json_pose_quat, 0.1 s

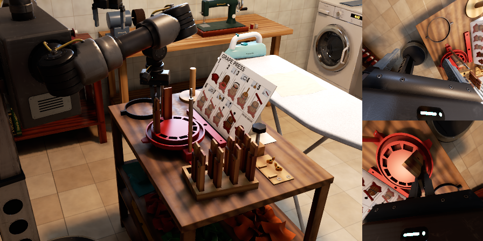R 481 -16 994, 0 -1 -100, -78 62 0, 10. L 450 310 1219, 0 0 -100, 65 -76 0, 110. Base. Camera -183 -1204 1681, 48 72 -50, 84 -55 1
{"right": {"position": [0.481, -0.016, 0.994], "rotation": [0.001, 0.434, -0.901, 0.002], "gripper": 0.010}, "left": {"position": [0.450, 0.310, 1.219], "rotation": [0.000, -0.939, -0.344, 0.001], "gripper": 0.110}, "base": [0.000, 0.000, 0.000]}

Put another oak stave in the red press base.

{"right": {"position": [0.481, -0.016, 0.993], "gripper": 0.026}, "left": {"position": [0.451, 0.310, 1.219]}}
